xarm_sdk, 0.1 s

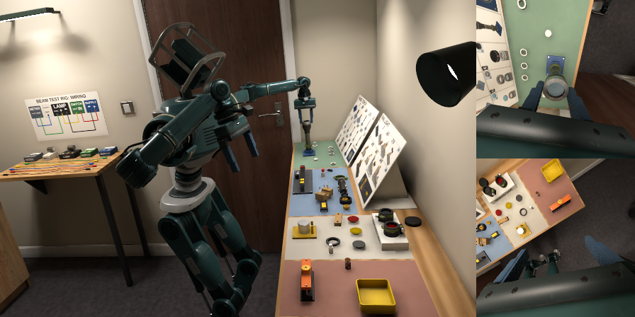R 355 -308 362, 28 -4 -96, -14 -99 0, 110. L 322 704 192, 0 0 -100, -100 -7 0, 46. Base. Camera 736 -1219 723, -38 86 -34, 92 35 -14
right.set_servo_cartesian([354.8, -308.2, 362.4, 179.8, -16.4, -7.9])
right.set_gripper_position(850)
left.set_servo_cartesian([321.7, 704.2, 192.1, 179.9, 0.2, -86.1])
left.set_gripper_position(355)
base.move(0.0, 0.0, 0.0)

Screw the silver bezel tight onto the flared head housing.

left.set_servo_cartesian([321.3, 703.4, 192.1, 179.7, -0.3, -113.6])
left.set_gripper_position(309)
base.move(0.0, -0.1, 0.0)
